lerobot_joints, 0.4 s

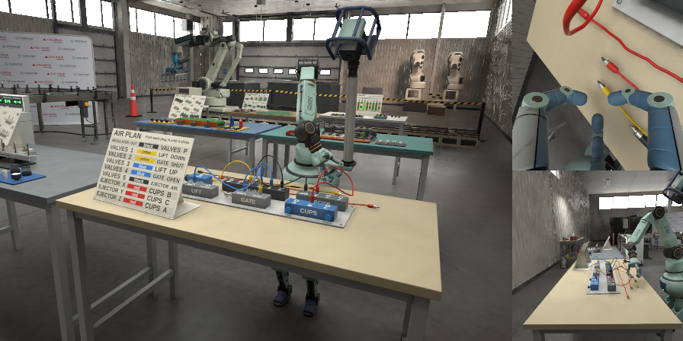R joints -17 12 125 53 41 55, 325 251 72, -8 57 -82, 11 -81 -57, 33, tips 0 -25 133, 21 12 133, -21 12 133. Torso joints 218. Base. Camera 1869 628 510, -87 -43 -25, -45 89 3
{"j1.pos": -16.5, "j2.pos": 12.1, "j3.pos": 124.8, "j4.pos": 53.1, "j5.pos": 41.2, "j6.pos": 55.1, "grip.pos": 23, "thumb_x.pos": 0.0, "thumb_y.pos": -25.0, "thumb_z.pos": 132.6, "index_x.pos": 21.3, "index_y.pos": 12.2, "index_z.pos": 132.6, "middle_x.pos": -21.0, "middle_y.pos": 12.0, "middle_z.pos": 132.7, "t1.pos": 218.2, "forward.pos": 0.0, "left.pos": 0.0, "turn_left.pos": 0.0}

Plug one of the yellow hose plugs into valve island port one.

{"j1.pos": -18.0, "j2.pos": 17.5, "j3.pos": 125.5, "j4.pos": 60.0, "j5.pos": 37.1, "j6.pos": 47.7, "grip.pos": 23, "thumb_x.pos": 0.0, "thumb_y.pos": -25.7, "thumb_z.pos": 133.0, "index_x.pos": 21.4, "index_y.pos": 12.5, "index_z.pos": 132.6, "middle_x.pos": -20.9, "middle_y.pos": 11.9, "middle_z.pos": 132.7, "t1.pos": 218.3, "forward.pos": 0.0, "left.pos": 0.1, "turn_left.pos": 0.0}
